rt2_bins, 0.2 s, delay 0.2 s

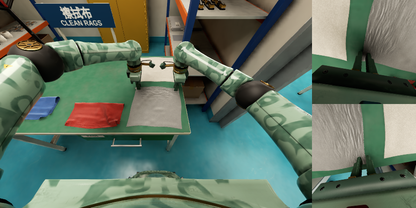R 595 -116 813, -2 0 -100, 100 -1 -2, 14. L 605 102 813, -2 0 -100, -100 -1 2, 12. Base. Head 0 56. Camera 178 0 1264, 56 0 -83, 0 -100 0

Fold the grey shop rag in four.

0 126 129 128 128 128 128 255 126 128 128 129 128 128 255 128 128 128 128 128
